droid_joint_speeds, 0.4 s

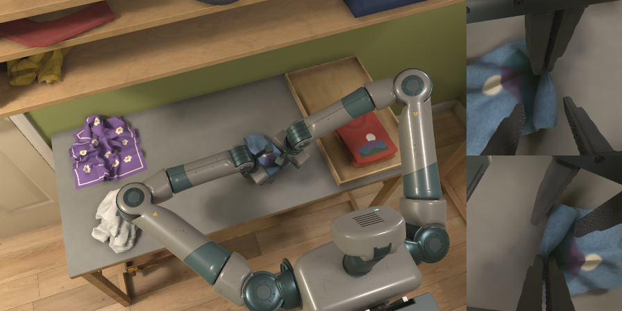R joints 121 16 -116 118 -80 59 160, 515 -4 870, 16 8 -98, 89 42 17, 6. L joints 97 42 -95 128 88 -61 14, 502 60 856, 13 -42 -90, -96 -28 0, 57. Torso joints 552. Base. Camera -106 368 2191, 47 -14 -87, -30 -95 -1

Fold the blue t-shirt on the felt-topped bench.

[0.00, 0.00, 0.00, 0.00, 0.00, 0.00, 0.00, 0.95, 0.00, 0.00, 0.00, 0.00, 0.00, 0.00, 0.00, 1.00, 0.000, 0.000, 0.000, 0.000]
